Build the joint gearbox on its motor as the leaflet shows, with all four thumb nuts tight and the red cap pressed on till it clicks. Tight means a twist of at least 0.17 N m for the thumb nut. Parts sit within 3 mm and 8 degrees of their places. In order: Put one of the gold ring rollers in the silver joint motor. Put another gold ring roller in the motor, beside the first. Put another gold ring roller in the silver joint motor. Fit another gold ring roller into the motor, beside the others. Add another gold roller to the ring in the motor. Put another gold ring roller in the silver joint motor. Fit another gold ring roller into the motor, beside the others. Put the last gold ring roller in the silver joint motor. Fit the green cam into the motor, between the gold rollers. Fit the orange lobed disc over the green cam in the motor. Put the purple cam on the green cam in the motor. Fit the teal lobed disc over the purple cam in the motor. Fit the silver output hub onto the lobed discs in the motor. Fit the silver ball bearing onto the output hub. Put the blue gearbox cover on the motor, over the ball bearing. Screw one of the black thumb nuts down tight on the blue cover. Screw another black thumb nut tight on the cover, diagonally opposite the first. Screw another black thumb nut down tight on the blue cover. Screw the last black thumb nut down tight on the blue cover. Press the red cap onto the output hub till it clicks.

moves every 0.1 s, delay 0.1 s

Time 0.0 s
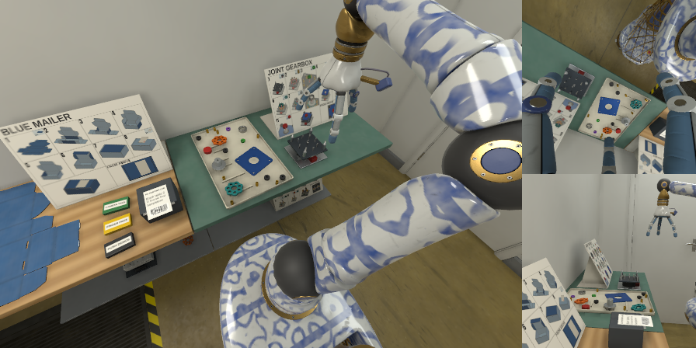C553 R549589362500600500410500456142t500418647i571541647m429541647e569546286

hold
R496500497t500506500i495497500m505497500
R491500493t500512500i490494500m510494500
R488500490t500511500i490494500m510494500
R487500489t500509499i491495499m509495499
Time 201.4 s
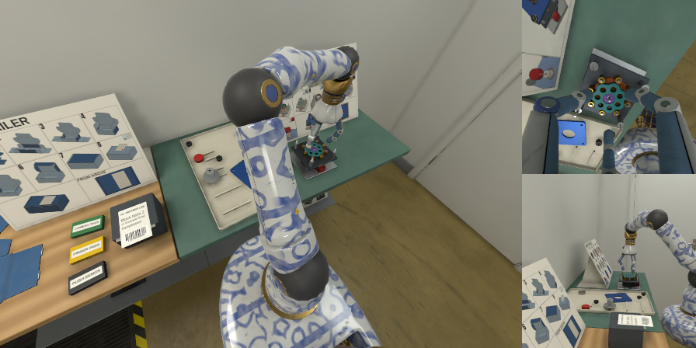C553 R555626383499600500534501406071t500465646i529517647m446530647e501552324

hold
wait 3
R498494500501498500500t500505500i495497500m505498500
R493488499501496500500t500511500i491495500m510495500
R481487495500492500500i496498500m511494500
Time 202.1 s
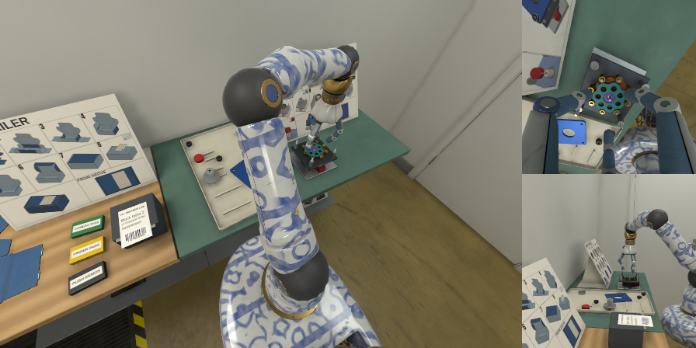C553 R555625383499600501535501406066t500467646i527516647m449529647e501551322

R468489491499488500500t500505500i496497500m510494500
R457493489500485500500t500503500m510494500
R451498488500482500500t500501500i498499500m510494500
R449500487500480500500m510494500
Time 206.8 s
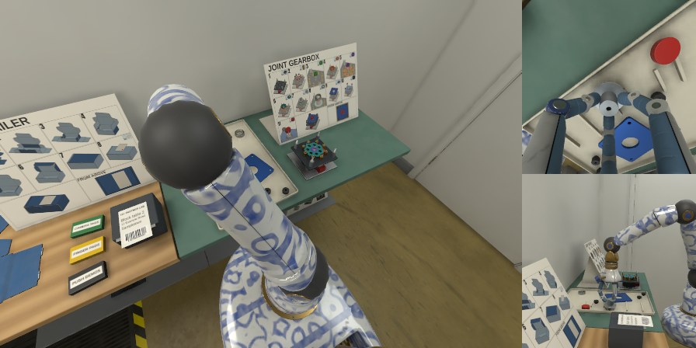C553 R461643360499600501560500580028t500479646i519511646m481511646e485544291

Rt500500499i499499500m501500500
Rt500504498i494496497m506497497
Rt500508496i489494494m511494494
Rt500511496i487492493m513492493
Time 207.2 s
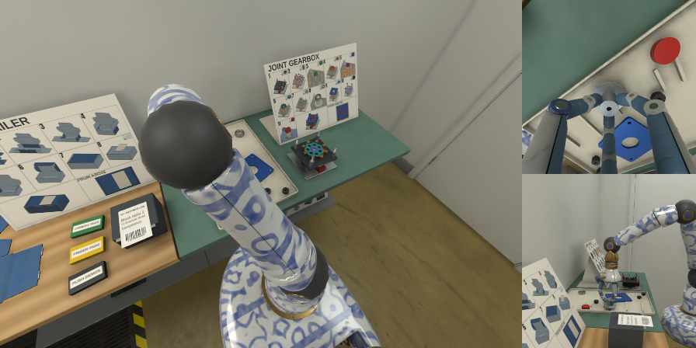C553 R461643360499600501560500580024t500480646i517510646m483510646e485544291

hold
Rt500510496
R501498500
R501493500
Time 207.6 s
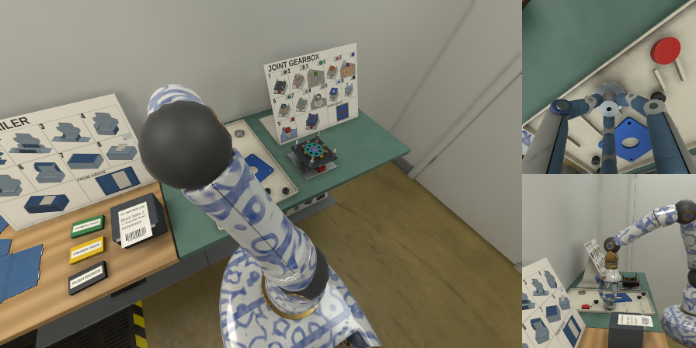C553 R461643360499600501560500580022t500481646i517510646m484510646e485544291

R502486500
R508477502
R517470504
R532473507
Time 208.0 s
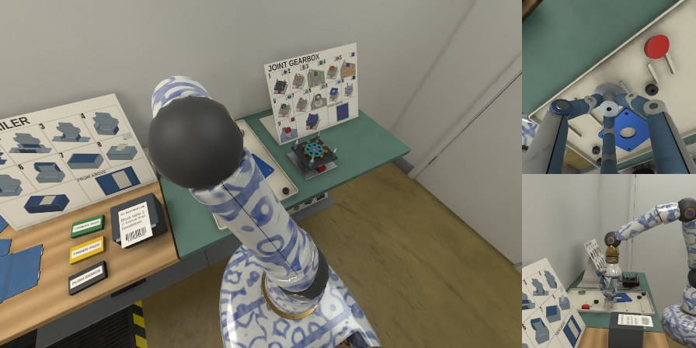C553 R465634361499600501561500580022t500481646i517510646m484510646e491541289

R544481510500501499500
R551485512
R552485512499501500500e519494502
R551486512499501500500
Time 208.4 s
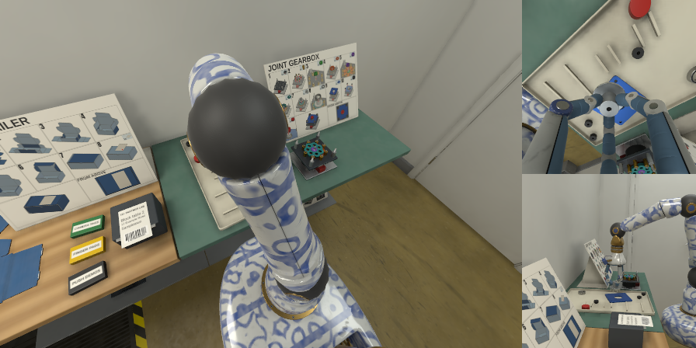C553 R486626365499600500562500579022t500481646i517510646m484510646e501537290

R552486512500501499500
R552486512500502499500
R551485512
R551485512500501499500
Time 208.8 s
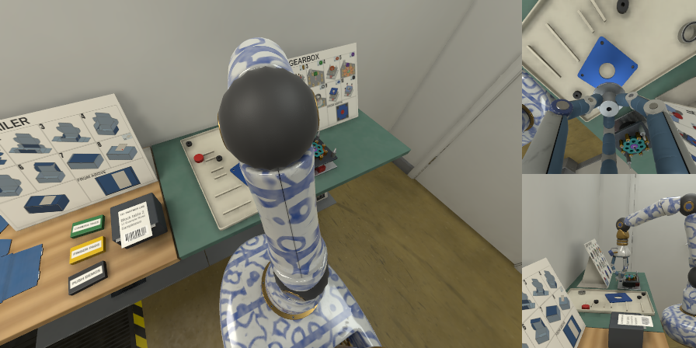C553 R509620371499600500563500578022t500481646i517510646m484510646e508536292

R552486512500501499500
R552487513500501499500
R552489513500501499500
R552493512e499508524
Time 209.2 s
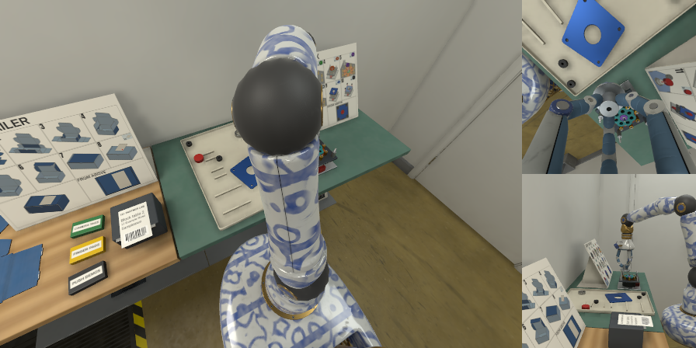C553 R532615376499600500564500577022t500481646i517510646m484510646e510537299

R552499512500501499500
R545506511
R535512508501501499500
R522512505
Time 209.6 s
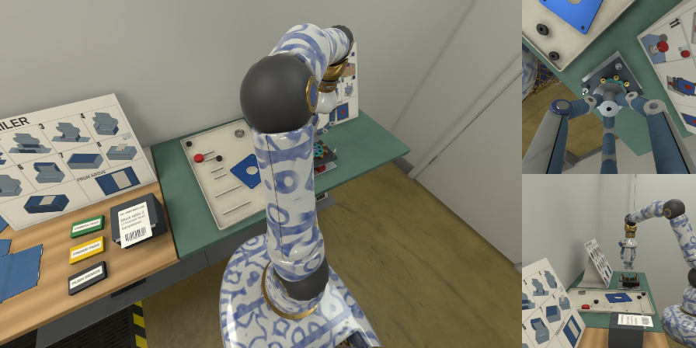C553 R551617380500600500565500576022t500481646i517510646m484510646e511542311

R512510503
R505506501
R501502500500500500500
hold
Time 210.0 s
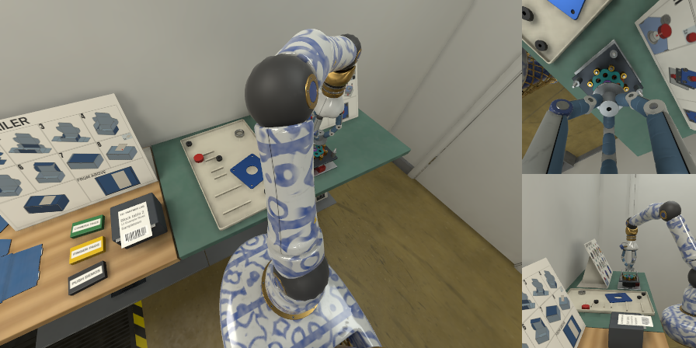C553 R554620381500600501565499576022t500481646i517510646m484510646e511543313

hold
hold
Rm511492495
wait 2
R499500499
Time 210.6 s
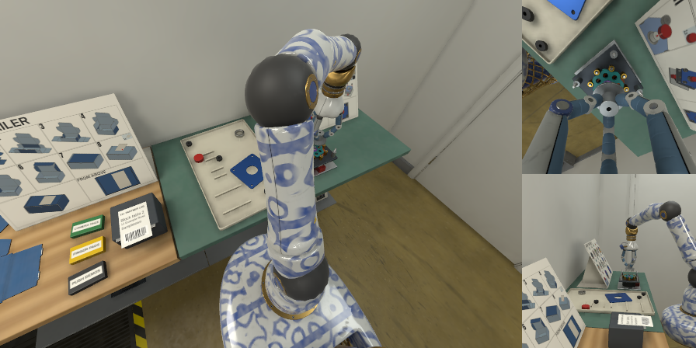C553 R554620381500600501565500576022t500481646i517510646m483509646e511543313

R498503499500499500500
R499507499
R500511500
R500513500
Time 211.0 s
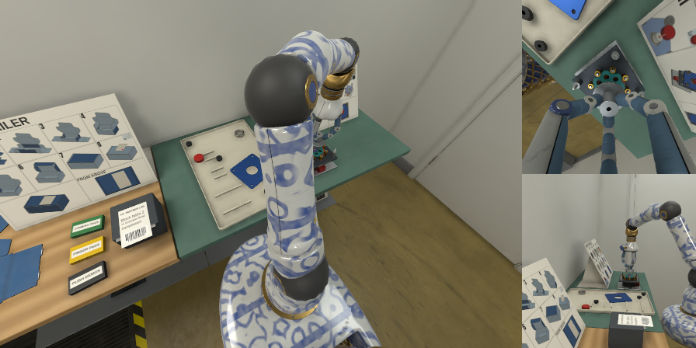C553 R554623381500600500565500576022t500481646i516510646m483509646e511543314

R500513500
R500510500
R500507500
R500504500
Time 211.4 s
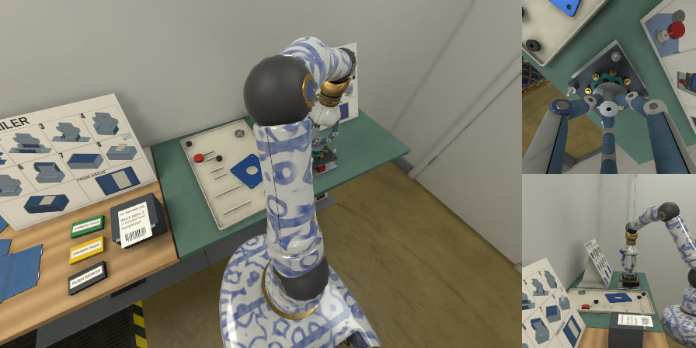C553 R554627381500600500565500576022t500481646i516510646m483509646e511544315

hold
hold
hold
R500504500
R500508500
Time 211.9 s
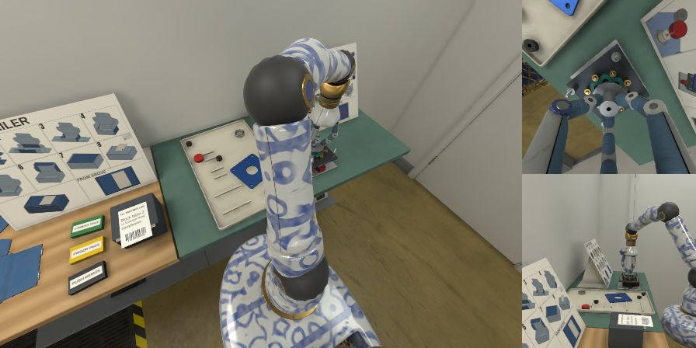C553 R554629381500600501565500576022t500481646i516510646m483509646e511544315

R500507500
R500504500
hold
hold
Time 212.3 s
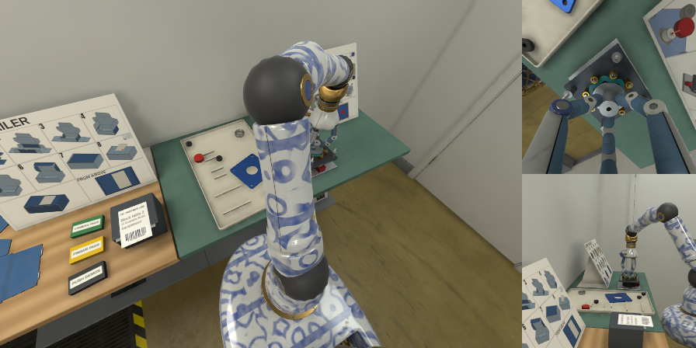C553 R554631381500600500565500576022t500481646i516510646m483509646e511544316

hold
Rt500505498i494496497m506496497
Rt500501500i499500500m501500500
Rt500499500i501500500m499500500
Rt500498500i501501500m499501500
R500501500t500498500i502501500m498501500
Rt500498500
hold
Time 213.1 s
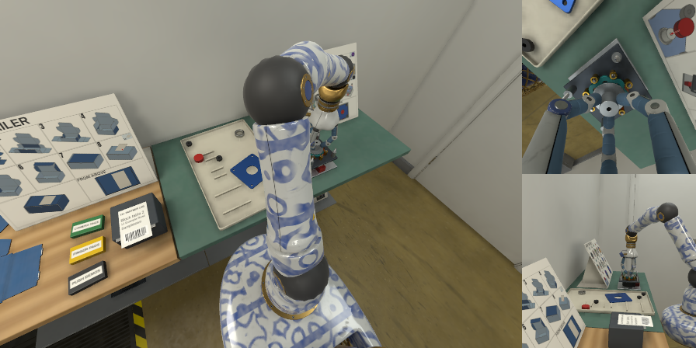C553 R554631381500600501565500576027t500479646i518511646m481510647e511544316

Rt500499500m499501500
R500497500t500499500i501500500m499501500
R500492500t500499500
R500488500
R500485500
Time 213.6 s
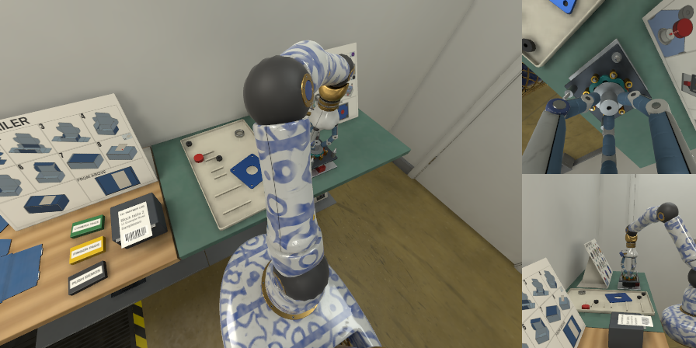C553 R554629381500600501565499576031t500477647i520511646m480512647e511544315

R500487499
R500493500
hold
R500500500
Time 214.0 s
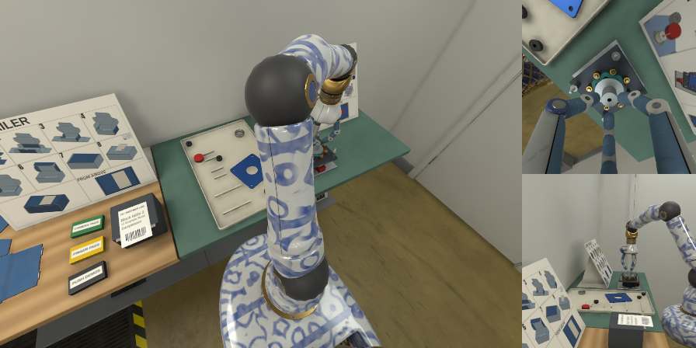C553 R554624381500600501565499576031t500477647i520511646m480512647e511543314

hold
hold
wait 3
R498494501t500494500i505503500m495503500
R494489503t500493500i507504500m494504500e496500499
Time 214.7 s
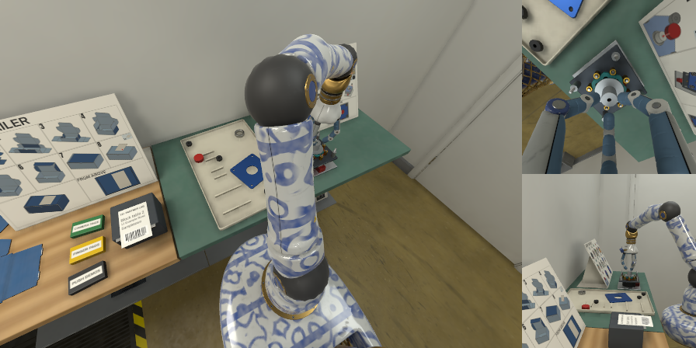C553 R553624381500600500565500576033t500475647i521512646m479512647e511543314

R483487509500499500500t500494500e492501500
R471490515500498500500e489503502
R462496520500498500500
R457501523500498500500
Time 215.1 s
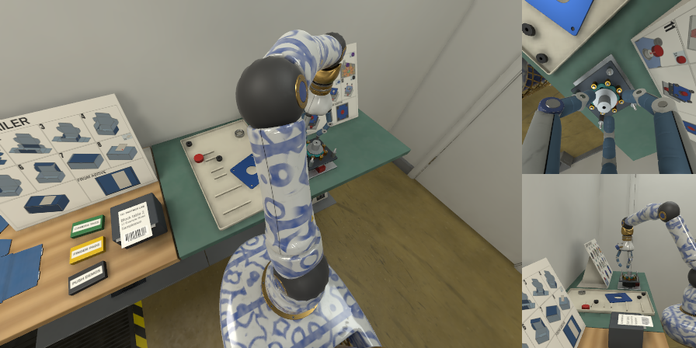C553 R545620385500600501563499577045t500469647i527515647m474515647e508544314

R455505524500497500500
R455509524500497500500
R456513523500497501500
R456517523500497501500
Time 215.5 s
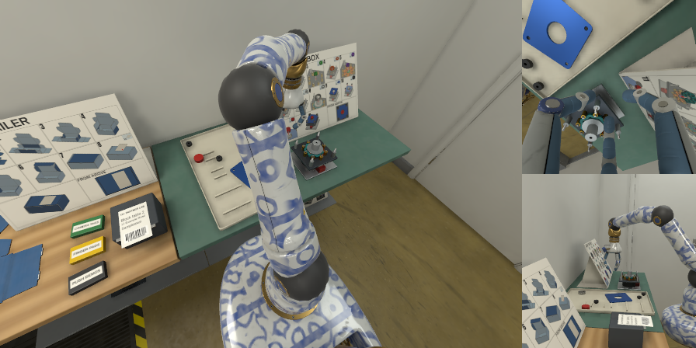C553 R522623397501600500560500580046t500469647i527515647m474516647e499550320

R458518522501497501500
R458519522501497500500
R459519522501497500500
R458519522501497501500e484524517
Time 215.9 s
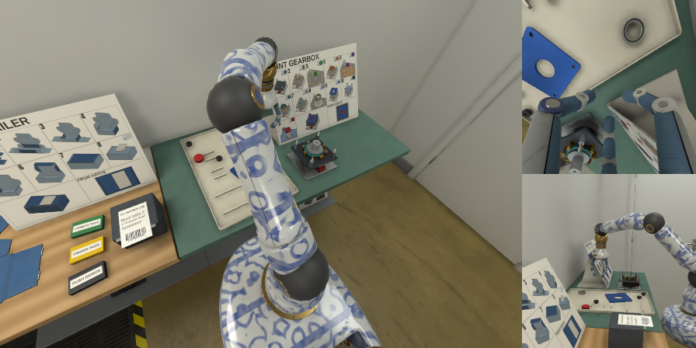C553 R506630406501600500556499583046t500469647i527515647m474516647e494557326

R458519522501497501500e485527517
R461519521
R469521517501498501500
R478521512
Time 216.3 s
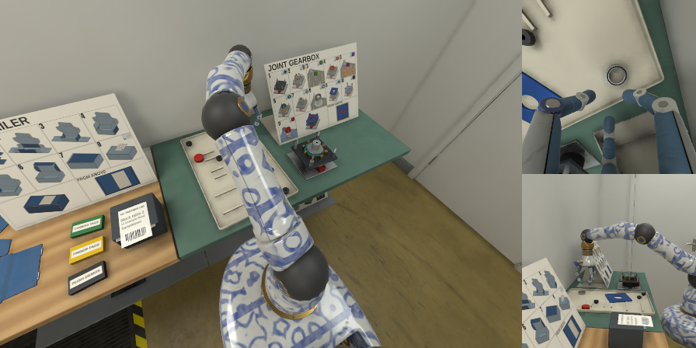C553 R487640416501600500553499585046t500469647i527515647m474516647e487571335

R488517507
R495512503
R499506501
R500502501500499500500
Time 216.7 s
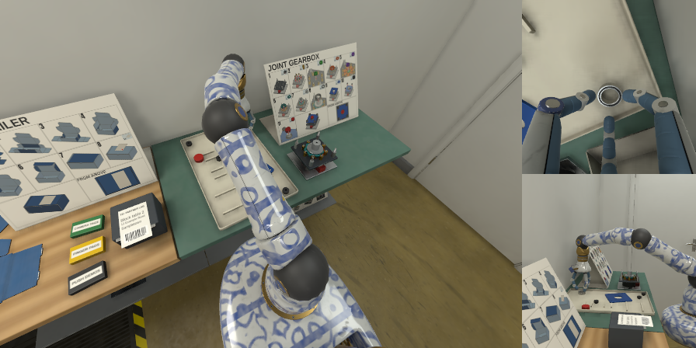C553 R483645418500600501553499585046t500469647i527515647m474516647e486574337

hold
R500499500
hold
hold
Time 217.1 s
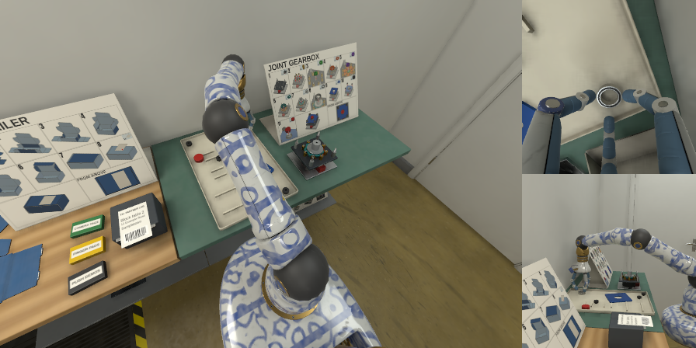C553 R483645418500600501552499586046t500469647i527515647m474516647e486574337

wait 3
R499502501
R498505501
R498508501
R499509501
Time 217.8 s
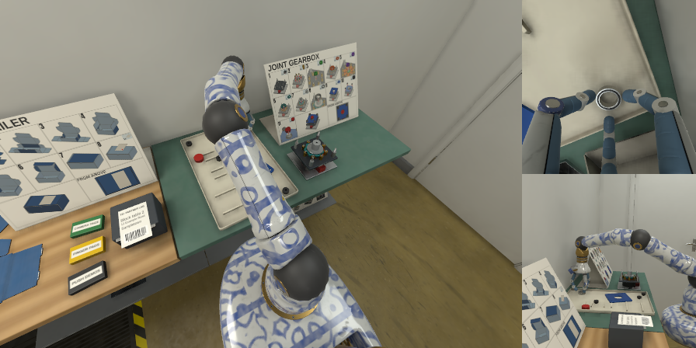C553 R483647418501600501552499586046t500469647i527515647m474516647e486575337

R500508500
R500505500
R500502500
hold
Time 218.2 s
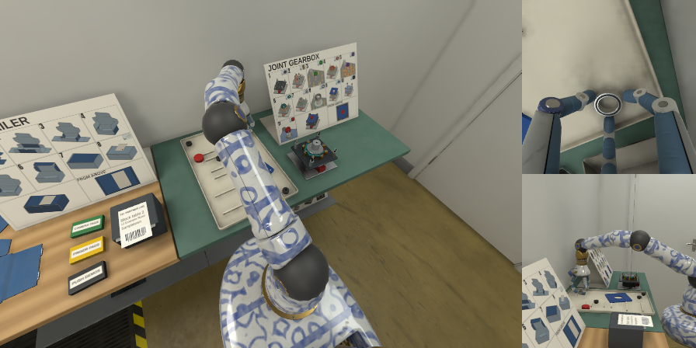C553 R483650419501600501552499586046t500469647i527515647m474516647e486576338

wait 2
Rt500505500i496498500m505497500
hold
Rt500505500i496498500m505497500
Rt500501500i499500500m501499500
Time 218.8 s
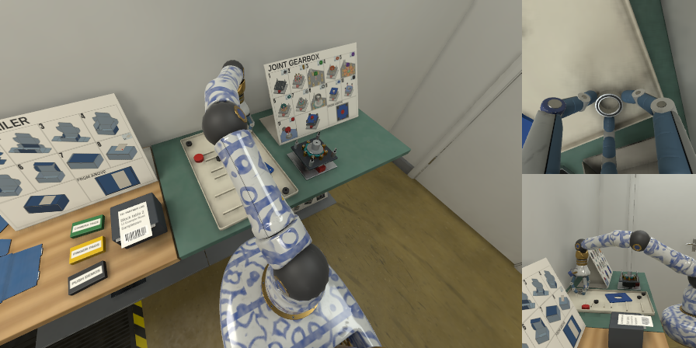C553 R483650419500600501552499586039t500473647i525514647m476514647e486576338

Rt500504498i495497498m505496497
Rt500505498i494496498m507496497
hold
hold
Ri495497498
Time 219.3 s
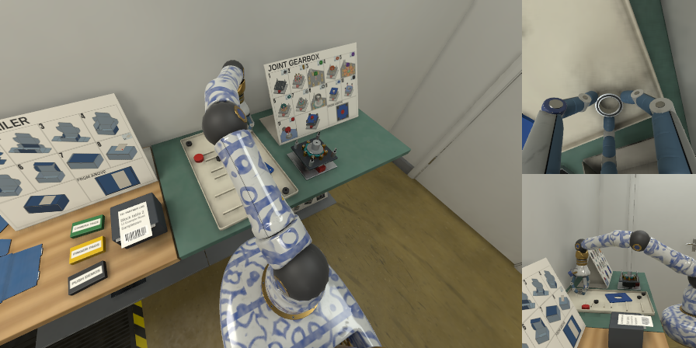C553 R483650419500600501552499586038t500473647i524514647m477514647e486576338

Rm506496498
R500496499
R500490499t500503499i496498499m504497499
R504481498
R511471495
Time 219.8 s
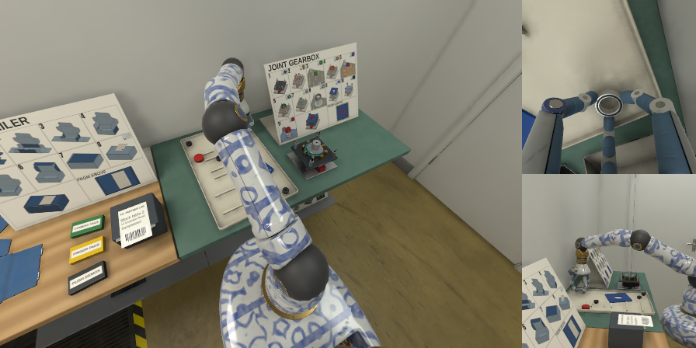C553 R483646418501600501552499586039t500473647i524514647m477514647e486574337

R522468489m505497498
R535472482
R542477478e509472481
R545479476t500504499i495497498
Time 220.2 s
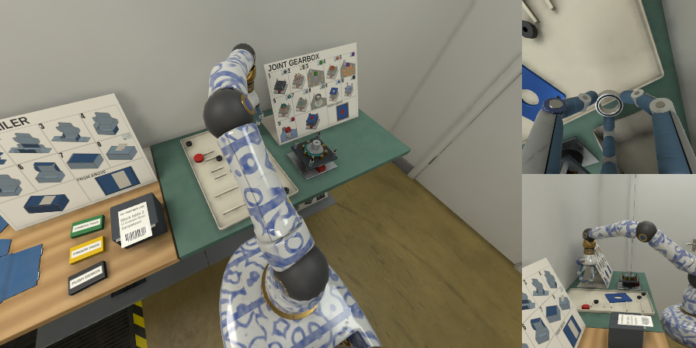C553 R497634411500600501552499586038t500473647i524514647m477513647e490563330

R546479476m506497498
R546479476t500505499
R546480476
R546480476m506496498
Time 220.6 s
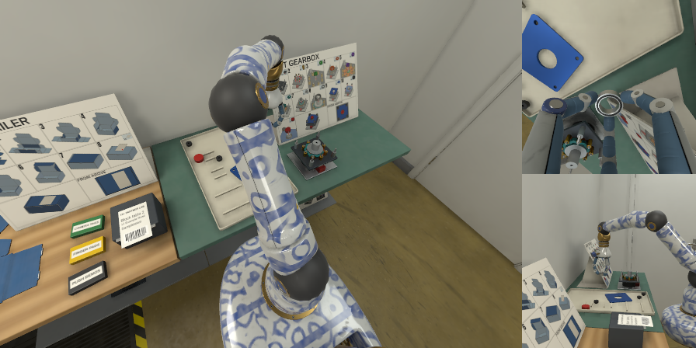C553 R514626402500600501552499586038t500473647i524514646m477514647e496554324

R547483476
R547487476
R548491475
R549495475e516491491
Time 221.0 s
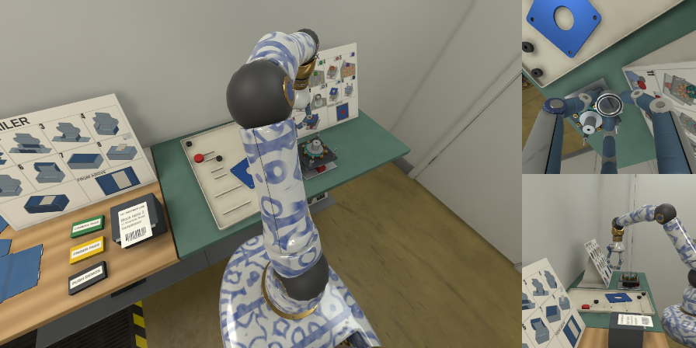C553 R537620390500600501552499586038t500473647i524514646m477514647e507545315

R544500478e512494495
R535507482
R525512487
R512513494
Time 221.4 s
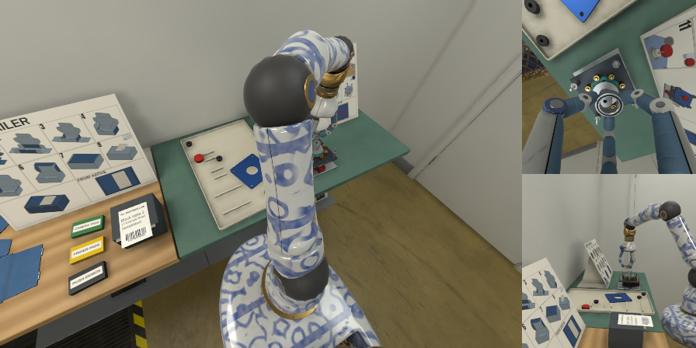C553 R553623381500600501552500586038t500473647i524514646m477514647e512543314

R504509498
R501504499
hold
hold
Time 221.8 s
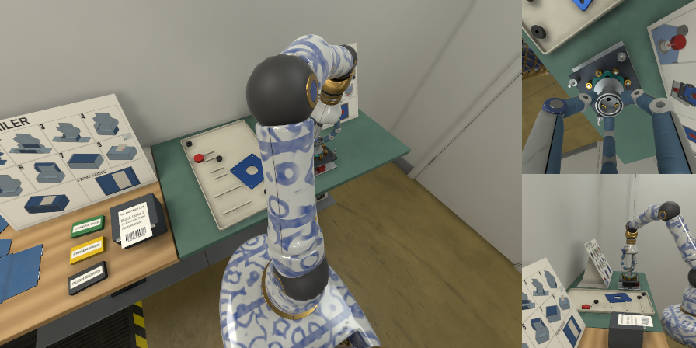C553 R554625381500600500552500586038t500473647i524514646m477514647e512543314

hold
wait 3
R500501500
R500502500
R500504500
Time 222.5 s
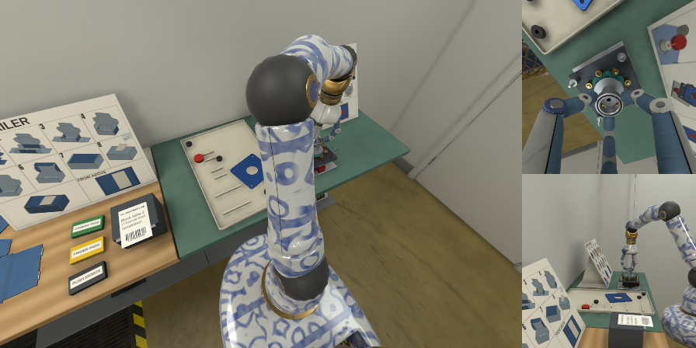C553 R554625381500600500552500586038t500473647i524514646m477514647e512543314

R500506500
R500509500
R500511500
R500512499
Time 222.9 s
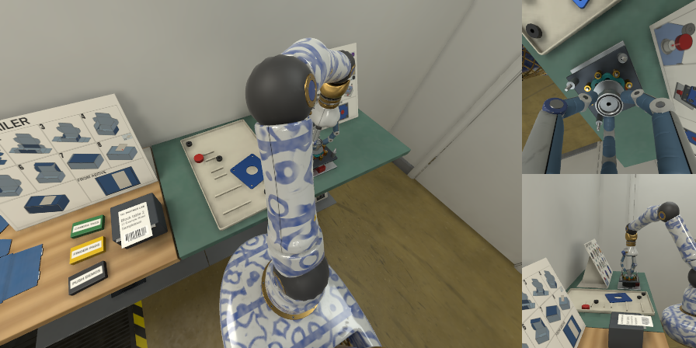C553 R554629381500600500552500586038t500473647i524514646m477514647e511544315

R500511499
R500508500
R500505500
hold
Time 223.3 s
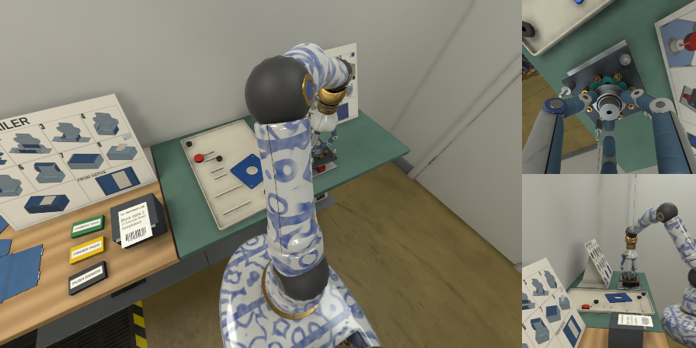C553 R554633381500600500552500586038t500473647i524514646m477514647e511545317

R500500500
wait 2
Rt500502499i497499499m503498499
Rt500501500i500500501m501500500
Rt500499500i501500500m499500500
Rt500498500i501501500m498501500
Rt500497500i502501500m498501500
Rt500497500i503501500m497502500
Ri502501500
hold
